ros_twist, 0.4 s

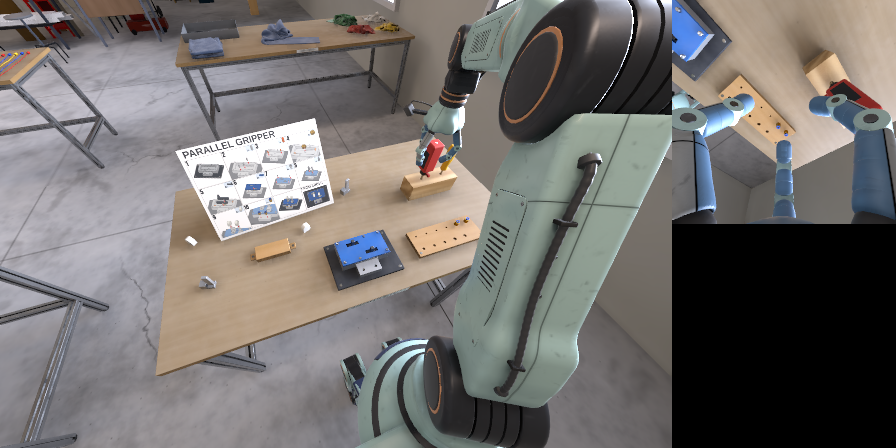R 463 -241 248, 0 1 -100, 36 -93 -1, 60, tips 0 -42 146, 32 18 146, -31 18 146. Base. Camera 41 186 658, 55 -19 -81, -32 -95 0

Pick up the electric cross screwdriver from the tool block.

twist: {linear: {x: 0.118, y: -0.135, z: 0.044}, angular: {x: 0.00, y: 0.00, z: -0.57}}
gripper: {position: 0.068}
thumb: {thumb_x: 0.000, thumb_y: -0.010, thumb_z: 0.004}
index: {index_x: 0.019, index_y: 0.012, index_z: 0.004}
middle: {middle_x: -0.021, middle_y: 0.012, middle_z: 0.004}
cmd_vel: {linear: {x: 0.000, y: 0.000}, angular: {z: 0.000}}
